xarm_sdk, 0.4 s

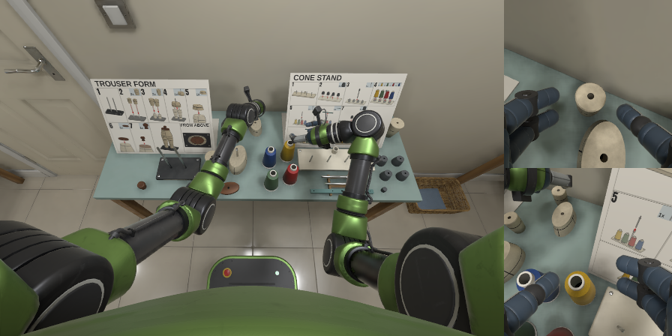R 575 -171 945, 61 34 -72, 49 -87 0, 53, tips 0 -36 145, 12 35 146, -12 35 146. L 760 26 854, 66 24 -72, 34 -94 0, 54, tips 0 36 146, 12 -35 146, -12 -35 146. Base. Camera 98 -1 1595, 46 0 -89, 1 -100 0
right.set_servo_cartesian([575.1, -171.3, 944.6, 179.7, -44.0, 29.6])
right.set_gripper_position(360)
right.move_thumb(0.0, -36.0, 145.4)
right.move_index(11.5, 34.6, 146.3)
right.move_middle(-11.5, 34.6, 146.3)
left.set_servo_cartesian([760.0, 25.9, 853.7, 179.9, -44.1, 19.9])
left.set_gripper_position(362)
left.move_thumb(0.0, 36.0, 145.7)
left.move_index(11.5, -34.9, 146.4)
left.move_middle(-11.5, -34.9, 146.4)
base.move(0.0, 0.0, 0.0)

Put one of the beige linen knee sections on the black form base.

right.set_servo_cartesian([575.1, -171.2, 944.8, 179.5, -44.0, 29.7])
right.set_gripper_position(361)
right.move_thumb(0.0, -36.2, 145.4)
right.move_index(11.5, 34.4, 146.6)
right.move_middle(-11.5, 34.4, 146.6)
left.set_servo_cartesian([770.6, 25.5, 834.6, 179.9, -44.1, 19.9])
left.set_gripper_position(364)
left.move_thumb(0.0, 35.9, 144.9)
left.move_index(11.5, -35.2, 146.4)
left.move_middle(-11.5, -35.2, 146.4)
